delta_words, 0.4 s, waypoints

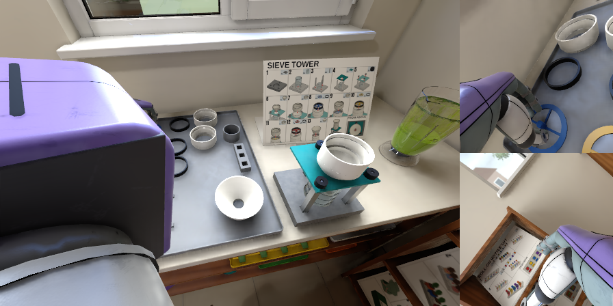R 330 403 -213, 61 0 79, 79 0 -61, 96, tips 15 -12 123, 21 106 124, 4 106 125, -13 107 122. L -330 461 600, 0 100 0, -47 0 -88, 30, tips 15 -24 124, 21 -70 125, 4 -69 125, -13 -70 122. Base. Head 50 46. Camera 497, 0 72 69, 100 0 0

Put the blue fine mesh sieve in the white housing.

R right 0t500500500i500500500m500500500r500500500 L left 1 down 14 away 1 tipaway 0 open 1t500500500i500500500m500500500r500500500 B500500500
